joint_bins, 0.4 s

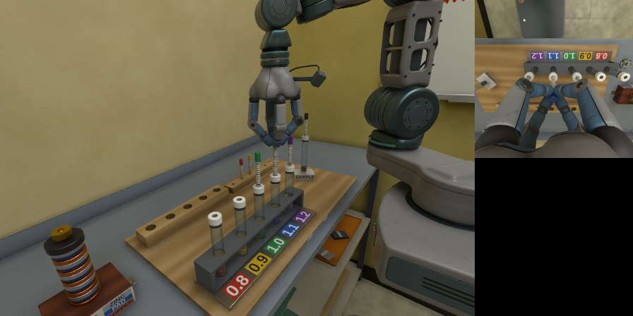R joints 39 -84 -5 111 -1 73 2, 401 107 257, 0 0 -100, 73 68 0, 8, tips 0 -14 155, 13 0 155, 0 12 155, -13 0 155. Torso joints 591. Base. Camera 131 575 424, 59 -72 -36, -78 -62 -6

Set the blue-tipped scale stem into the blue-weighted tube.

129 127 130 133 128 121 128 1 128 128 128 128 128 128 128 128 128 128 128 128 128 128 128 128
